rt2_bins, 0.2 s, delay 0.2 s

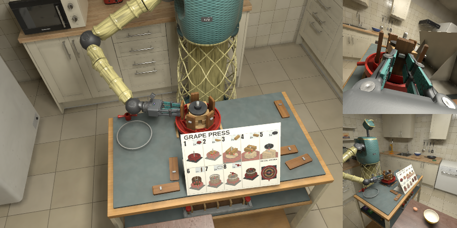R 631 -132 998, 5 100 0, 100 -5 -1, 26. Base. Camera 1598 35 2110, -64 -13 -76, -11 99 -8

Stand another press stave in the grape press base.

0 147 122 144 110 127 131 196 128 128 128
